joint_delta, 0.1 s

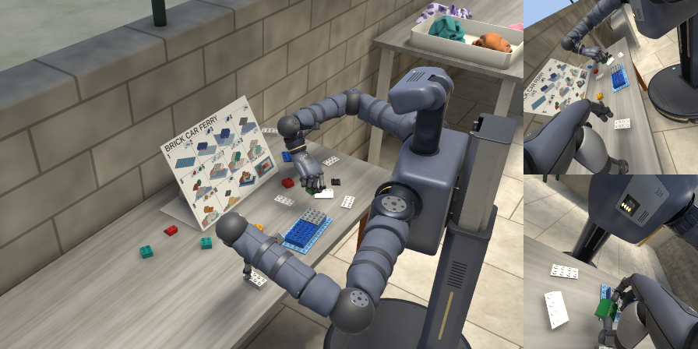R joints 87 29 -85 101 125 -89 -81, 382 -46 77, -1 0 -100, -90 45 1, 16, tips 17 25 107, 17 67 108, 7 45 63, -10 43 56, -22 42 51. L joints 94 95 -77 104 128 -92 -64, 358 420 164, 0 0 -100, -18 98 0, 76, tips 15 -1 124, 24 -93 125, 6 -93 125, -10 -40 66, -21 -39 60. Torso joints 505. Base. Camera -128 1362 1177, 36 -74 -57, -90 -44 0

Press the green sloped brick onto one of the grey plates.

R501410498493505477468485t501518492i503483492m500500500r500499500l500500500 L500501500501500501500499t500501500i500500500m500500500r500500499l499500500 B500500500
